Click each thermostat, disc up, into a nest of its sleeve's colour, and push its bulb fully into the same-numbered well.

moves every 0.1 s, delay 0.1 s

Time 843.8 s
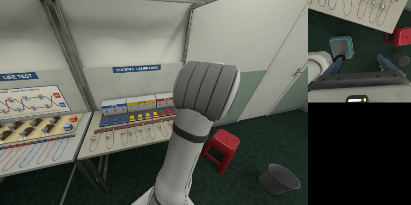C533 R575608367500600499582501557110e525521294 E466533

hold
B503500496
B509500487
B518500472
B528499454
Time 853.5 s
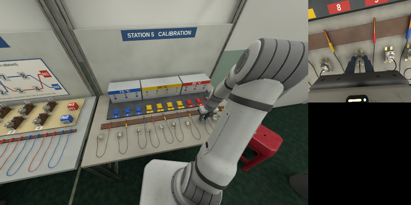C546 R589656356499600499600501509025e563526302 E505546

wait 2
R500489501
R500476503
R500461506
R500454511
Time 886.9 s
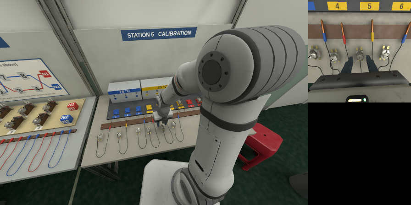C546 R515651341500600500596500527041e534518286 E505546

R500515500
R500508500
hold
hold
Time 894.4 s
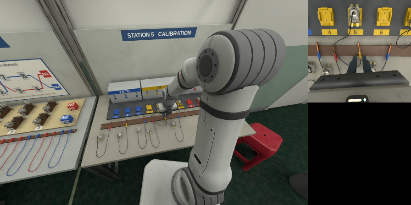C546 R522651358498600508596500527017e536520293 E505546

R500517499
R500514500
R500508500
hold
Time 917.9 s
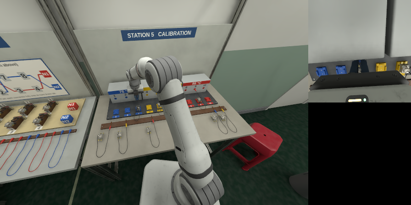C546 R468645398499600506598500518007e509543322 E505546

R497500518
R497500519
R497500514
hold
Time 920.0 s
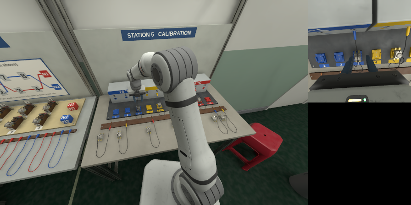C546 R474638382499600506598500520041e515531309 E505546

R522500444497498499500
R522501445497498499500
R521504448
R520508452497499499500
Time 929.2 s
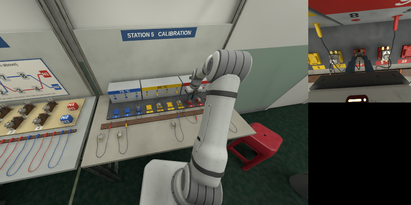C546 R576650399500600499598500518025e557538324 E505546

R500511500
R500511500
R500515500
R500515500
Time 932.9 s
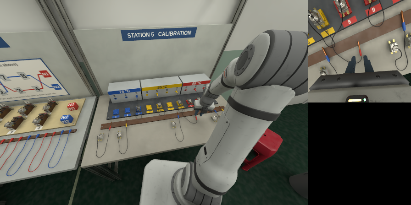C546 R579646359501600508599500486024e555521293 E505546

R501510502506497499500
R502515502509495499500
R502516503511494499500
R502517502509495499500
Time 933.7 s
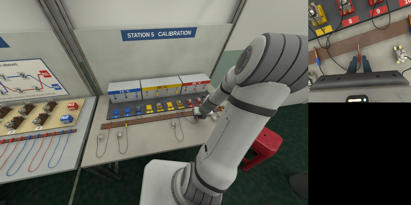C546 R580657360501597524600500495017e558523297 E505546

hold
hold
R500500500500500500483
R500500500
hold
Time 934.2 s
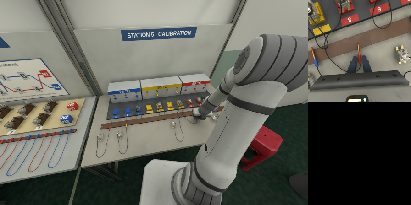C546 R580658360502597525600500495017e559523298 E505546

hold
hold
hold
hold
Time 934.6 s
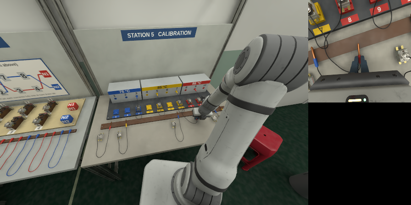C546 R580658360502597525600500495007e559523298 E505546

hold
R500488500
R500475501
R499462504
R498459509499499500500
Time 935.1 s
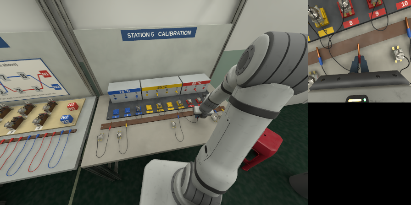C546 R580652360502597525600500495007e557522295 E505546

R497465521497497500500
R496476533495493500500
R495487546494491500500
R494493553493490500500
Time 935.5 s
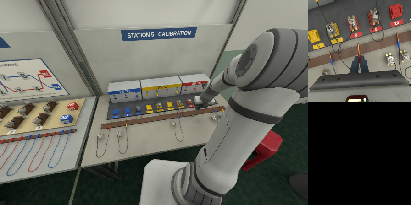C546 R579640370500598520600499501007e554520291 E505546

R493496556493490500500
R493498555494490500500
R494503550496492500500
R494508544497495500500
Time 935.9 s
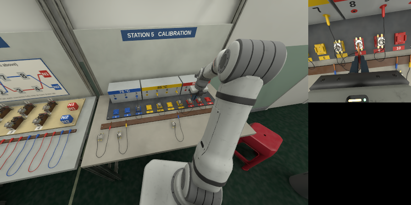C546 R576638392498599510599500515007e556528308 E505546

R495514537
R495516532
R496512526
R497506521
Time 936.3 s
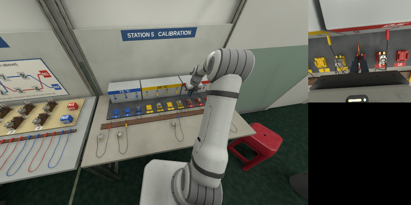C546 R574644407498600508598500517007e557539324 E505546

R498502512
R499500504
hold
hold
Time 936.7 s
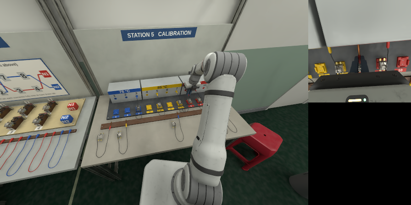C546 R574645411498600508598500517007e557540326 E505546

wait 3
R500500501
R499500504
R498500507500499500500
R498500510
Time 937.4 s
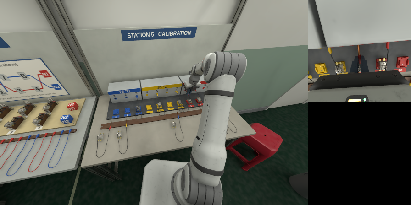C546 R574645411498600508598500517007e557541327 E505546

R498500511
R498500512
R498500512
R498500512
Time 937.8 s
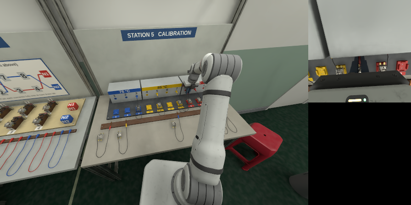C546 R573645415498600508598500518007e557543329 E505546

R497500514
R497500514
R497500518
R496501518
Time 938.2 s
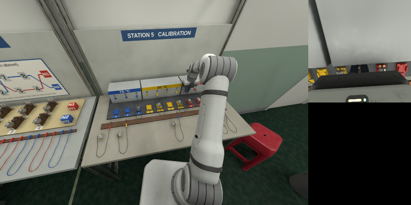C546 R572645419498600507598500518007e556546333 E505546

R497501514
hold
hold
R499500506
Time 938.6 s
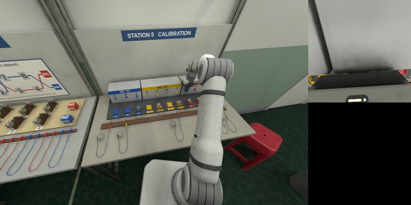C546 R572645422498600506598500518007e556548335 E505546

R499500504
R499500503
R499500503503500500516
R499500503502500500500
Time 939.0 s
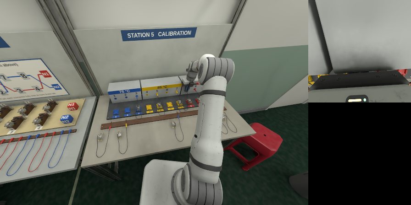C546 R572645421499600507598500518007e556548334 E505546

R500500502
hold
R501498498
R501491493
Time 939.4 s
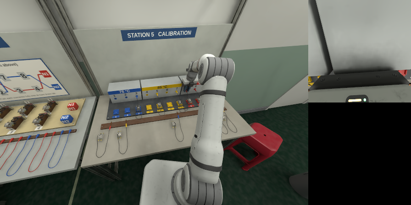C546 R572645422499600508598500518023e556547333 E505546

R503484486
R509481477
R515484470499501500518
R523491463
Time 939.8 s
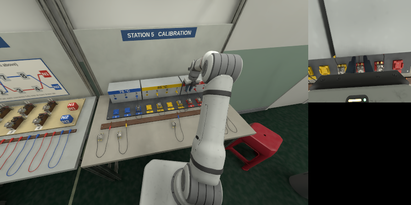C546 R574639415499600508598500518023e557542328 E505546

R528497458498502500500
R531500455
R531500455497501499500
R531499455497501499500
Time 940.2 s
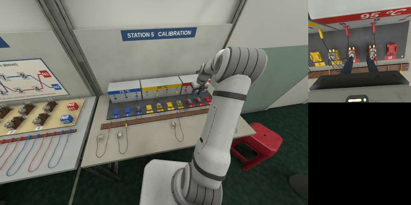C546 R585638398498600507599500516041e560535318 E505546

R531499454497502499500
R531501454498502500500
R530502455498502500500
R528506459497502499500
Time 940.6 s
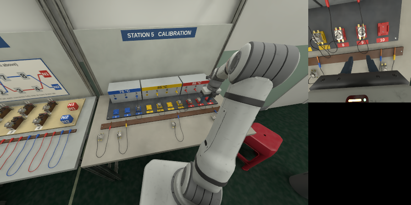C546 R599638378499600503599501513041e565528306 E505546

R525509462
R523513465498501499500
R522515468
R518514475498501500500
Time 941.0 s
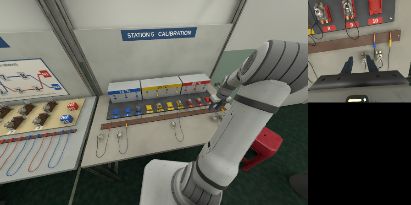C546 R607642365500600501599500512041e567527302 E505546

R512511482
R506506490
R502502496
hold
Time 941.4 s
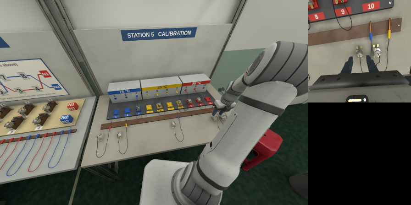C546 R612646358500600500599500511041e570527300 E505546

hold
hold
R500507500500499500500
R501515500500498500500
R501520500500498500500
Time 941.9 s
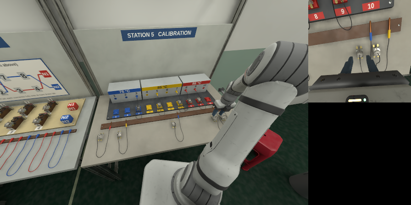C546 R612646359500600499599500512041e571527301 E505546

R500520500
R500518500
R500515500
R500508500
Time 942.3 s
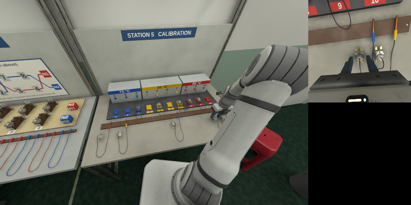C546 R612654358500600499599500513041e573530304 E505546

hold
R500500500
R500500500500500500473
hold
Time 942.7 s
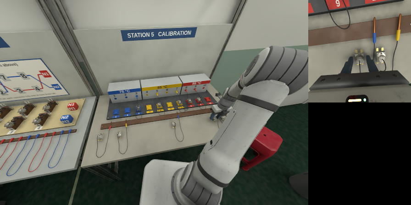C546 R612656358500600499599500513041e574531305 E505546

hold
hold
hold
hold
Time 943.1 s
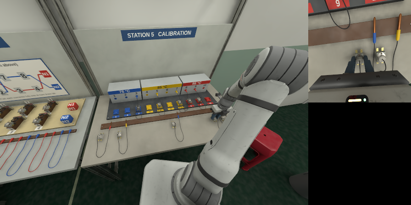C546 R612656358500600499599500513025e574531305 E505546

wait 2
R500487501
R500473503
R500455508
R501445513
R504438522500499500500
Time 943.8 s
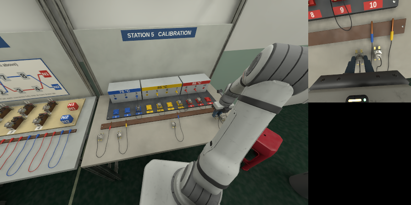C546 R612647360500600500599500513025e571528302 E505546

R506436530500498500500
R508437536
R509438538501499500500
R510438539502498500500
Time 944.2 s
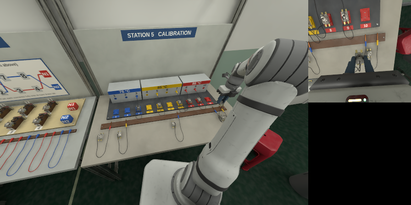C546 R614622371500600499599500515025e567526299 E505546

R509437539502498500500
R508435535503498500500
R507433529503499501500
R505430520504499501500
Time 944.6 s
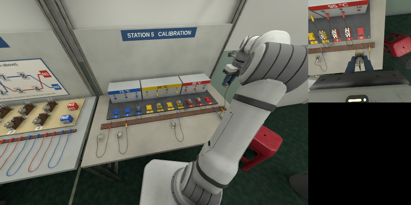C546 R618596386500600502599499517025e569529305 E505546

R502430514
R494433508503500500500
R486441505503500500500
R475455504
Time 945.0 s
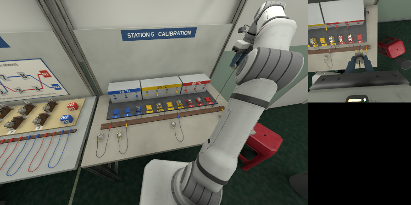C546 R618568392500600506598499518025e572533311 E505546

R468469505
R465485504
R464495501499500501500
R458500493498500501500
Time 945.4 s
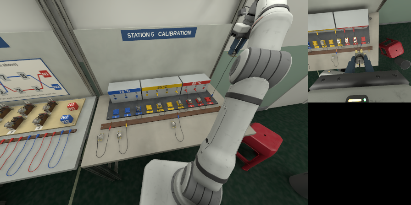C546 R607555394500600508598499518025e569533313 E505546

R451501487497500500500
R442501480497500499500
R436500477497500499500
R432500477497500500500
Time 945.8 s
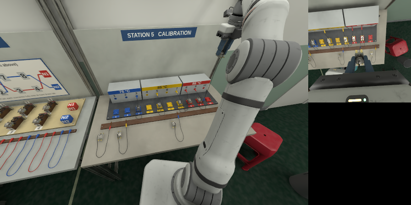C546 R584555388500600504598499518025e554523299 E505546

R431500479497500501500
R431500483497500501500
R431500486
R430501488
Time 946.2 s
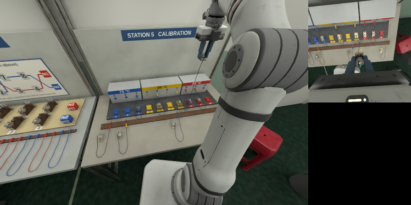C546 R560555381501600501598499518025e547519291 E505546

R430500487
R430499487
R430500488
R430500489
